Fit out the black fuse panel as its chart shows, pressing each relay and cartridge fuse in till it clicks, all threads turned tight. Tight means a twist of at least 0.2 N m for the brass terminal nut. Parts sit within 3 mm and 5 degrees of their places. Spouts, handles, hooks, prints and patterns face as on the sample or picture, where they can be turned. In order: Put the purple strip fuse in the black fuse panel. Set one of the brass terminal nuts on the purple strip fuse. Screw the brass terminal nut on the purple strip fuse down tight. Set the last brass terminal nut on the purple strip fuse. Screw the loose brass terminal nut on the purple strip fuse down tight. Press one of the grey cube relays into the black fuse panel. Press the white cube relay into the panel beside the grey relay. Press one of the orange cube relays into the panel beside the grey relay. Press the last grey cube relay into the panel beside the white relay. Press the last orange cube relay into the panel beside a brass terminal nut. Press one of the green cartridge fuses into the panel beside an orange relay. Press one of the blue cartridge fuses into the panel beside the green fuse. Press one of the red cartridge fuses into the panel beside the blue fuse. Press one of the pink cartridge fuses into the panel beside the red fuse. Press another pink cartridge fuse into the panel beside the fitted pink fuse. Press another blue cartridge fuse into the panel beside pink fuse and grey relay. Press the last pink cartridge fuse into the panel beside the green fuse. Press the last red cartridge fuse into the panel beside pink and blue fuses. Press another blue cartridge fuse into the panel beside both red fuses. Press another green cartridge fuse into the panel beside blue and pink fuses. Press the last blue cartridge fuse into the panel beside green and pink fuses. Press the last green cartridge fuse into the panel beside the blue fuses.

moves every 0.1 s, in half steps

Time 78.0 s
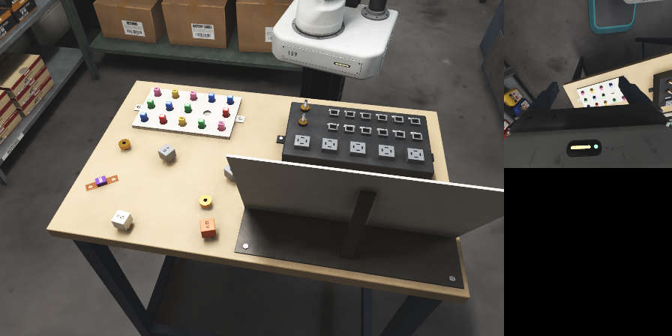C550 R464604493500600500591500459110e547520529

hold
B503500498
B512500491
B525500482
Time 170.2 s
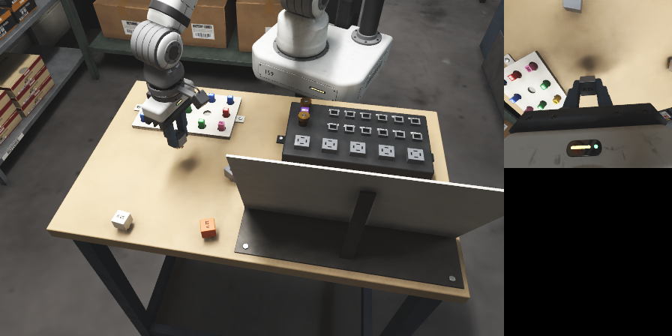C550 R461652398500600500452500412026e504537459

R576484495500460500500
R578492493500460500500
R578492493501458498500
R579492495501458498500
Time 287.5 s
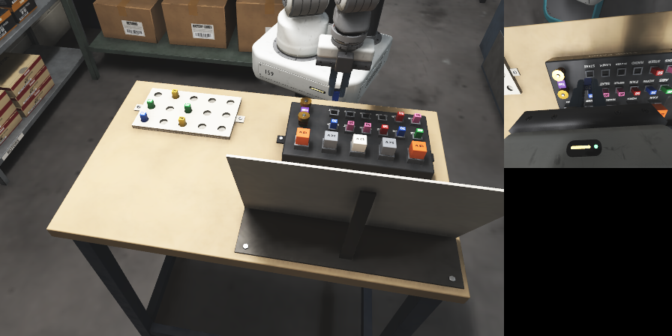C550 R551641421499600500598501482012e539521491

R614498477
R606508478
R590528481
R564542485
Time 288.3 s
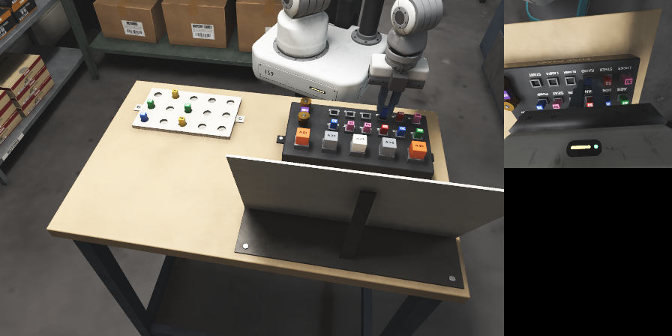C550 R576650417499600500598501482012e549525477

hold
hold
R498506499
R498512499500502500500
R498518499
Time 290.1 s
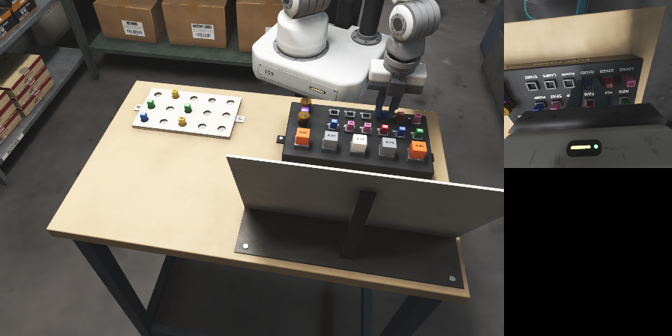C550 R576653416500600500598500481022e550525475

hold
hold
R499496502
R493472502
R483450505500500500503
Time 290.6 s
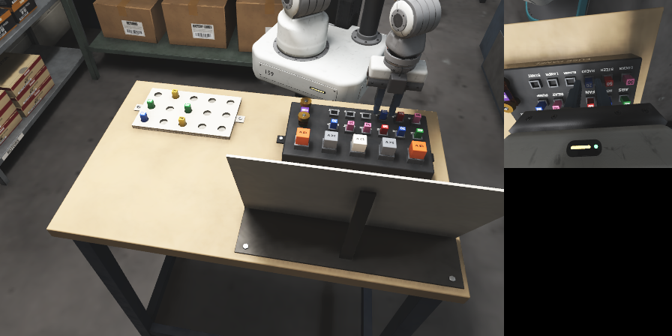C550 R575649416500600500598500481023e549525476

R451446509
R418462516
R391486520
R383502524
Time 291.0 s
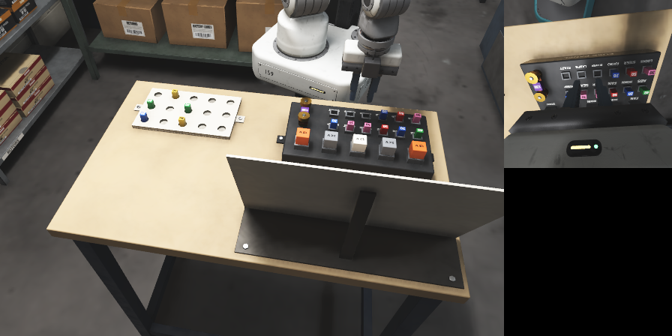C550 R559643420500600500598500481026e542522487

R380510524
R380510524
R379510523
R379512523
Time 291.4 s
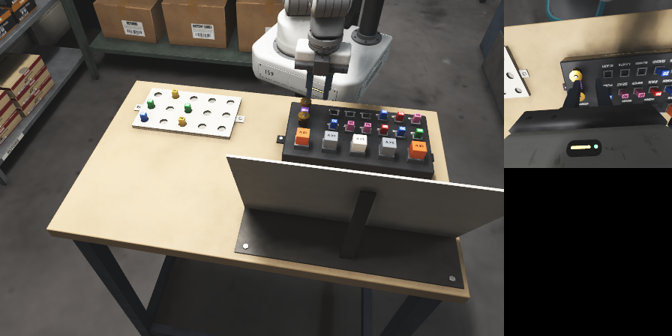C550 R535645424500600500598499481026e537521492

R379512523
R380510524502498501500
R380510524
R380510521
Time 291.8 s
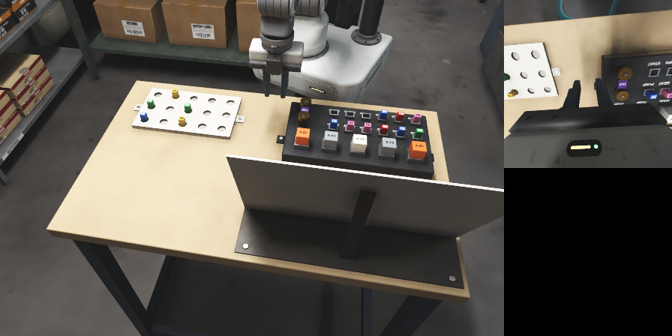C550 R511647429501600500598499481026e533521491

R377512521
R377510521
R377510521
R379510523
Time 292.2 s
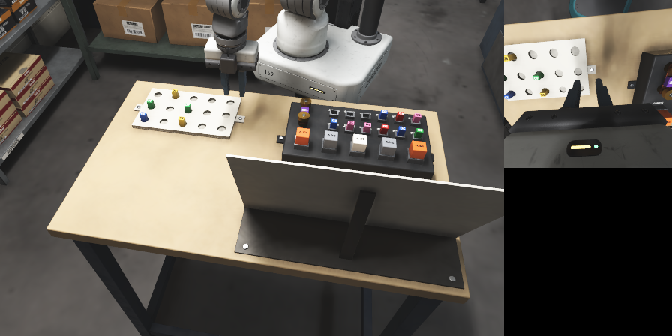C550 R487649434501600500598499481026e525522487

R379512523
R380514521
R391524520
R408536515
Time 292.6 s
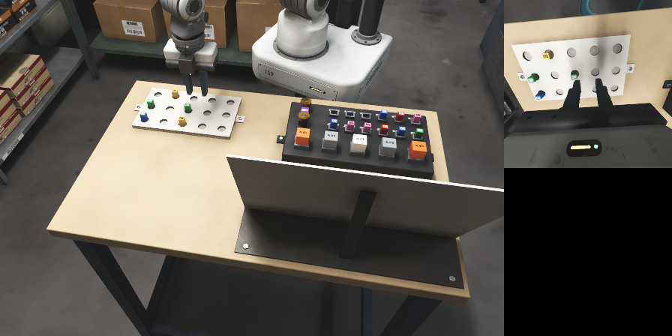C550 R464652438501600500598499481026e513525482

R441544509
R471542505
R492528501
hold
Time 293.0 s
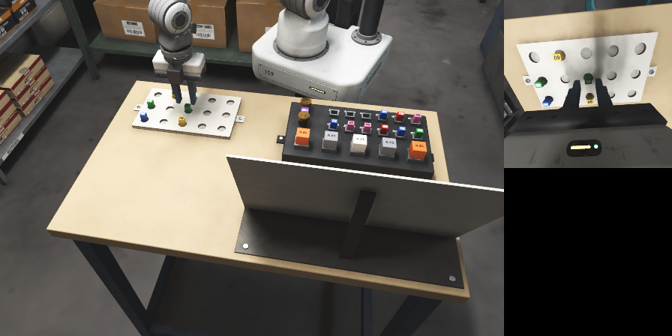C550 R458659439500600500598500482026e505529478

hold
hold
R502508501
R502518501500500500497
R502524501
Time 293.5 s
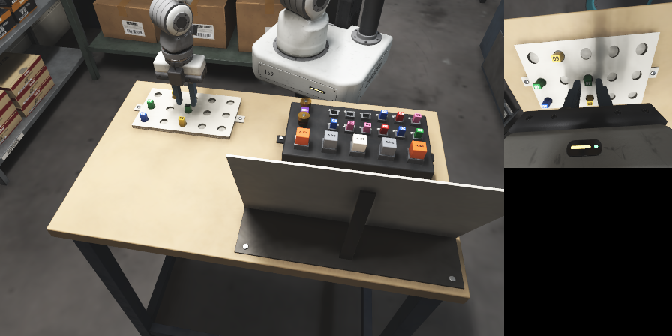C550 R459661439500600500598500482026e504529477

R500522500
R500516500
R500510500
hold
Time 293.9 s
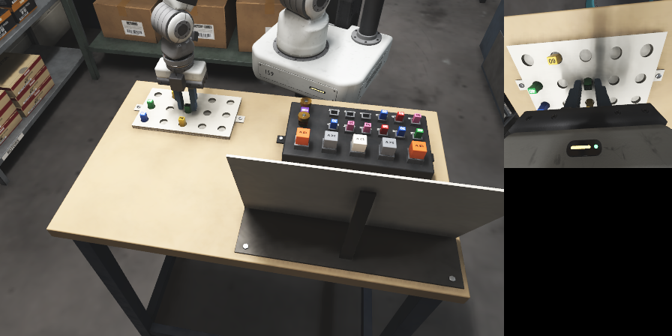C550 R459665439500600500598500481023e502531475

hold
R500498500500500500476
hold
hold
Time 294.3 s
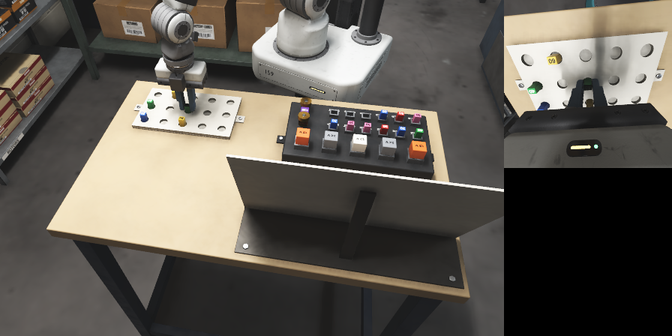C550 R459665439500600500598500481013e502531475

hold
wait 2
R502496501
R503472500
R510444500
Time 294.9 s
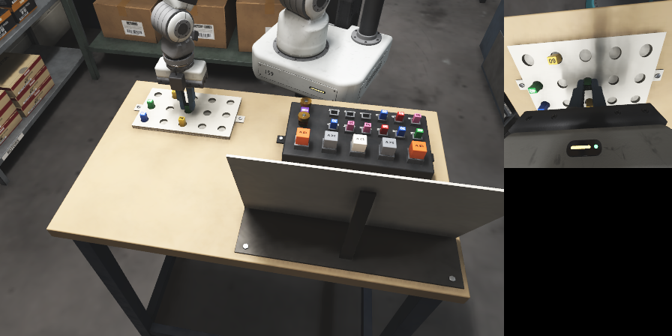C550 R459663439500600500598500481012e503530476

R535426495
R563426489
R591444483500500500500
R606468480
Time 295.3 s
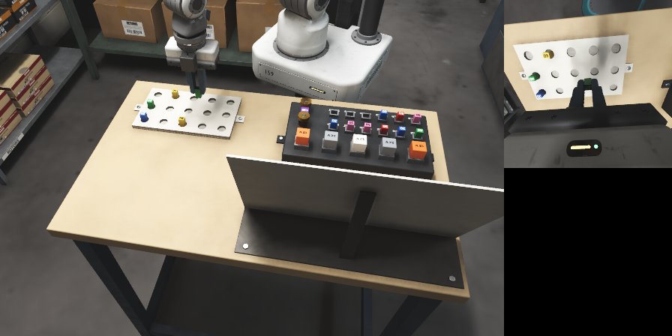C550 R470649437499600500598501481012e517524484

R613486478
R613490478
R614492479
R614492479
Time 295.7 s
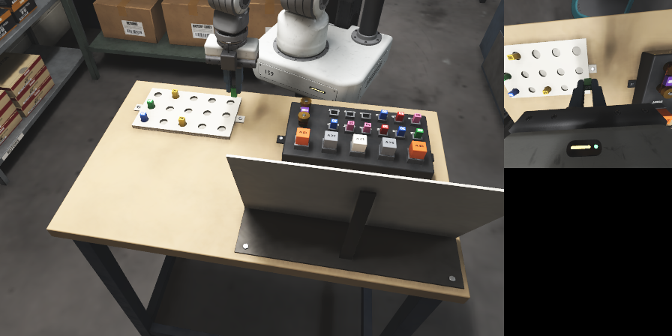C550 R492646433499600500598501481012e528522489

R616492478
R616492478
R616492478
R616492478
